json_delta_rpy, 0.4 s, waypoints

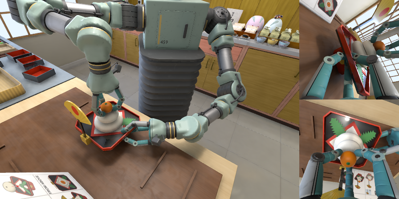R 425 -282 156, 2 -1 -100, 83 56 1, 35, tips 0 -27 146, 21 11 145, -21 13 145. L 470 -223 76, -8 -99 -13, -2 -12 99, 1, tips 0 10 144, 7 -6 146, -2 -6 146. Base. Camera 816 -183 515, -77 10 -63, 8 100 5

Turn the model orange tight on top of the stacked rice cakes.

{"right": {"position": {"x": -0.2, "y": -2.0, "z": -6.0}, "rotation": {"roll": 0.4, "pitch": 0.6, "yaw": 1.3}, "grip": 0.48, "thumb": {"thumb_x": 0.0, "thumb_y": -16.7, "thumb_z": -0.1}, "index": {"index_x": 16.5, "index_y": 11.1, "index_z": 1.9}, "middle": {"middle_x": -16.6, "middle_y": 9.0, "middle_z": 1.4}}, "left": {"position": {"x": 1.5, "y": -2.0, "z": -0.3}, "rotation": {"roll": 0.1, "pitch": 0.0, "yaw": -0.2}, "grip": 0.27, "thumb": {"thumb_x": 0.0, "thumb_y": -26.2, "thumb_z": -17.9}, "index": {"index_x": -34.5, "index_y": 21.7, "index_z": -33.8}, "middle": {"middle_x": 31.5, "middle_y": 23.0, "middle_z": -34.5}}, "base": {"forward": -0.2, "left": 0.6, "turn_left": 0.0}}
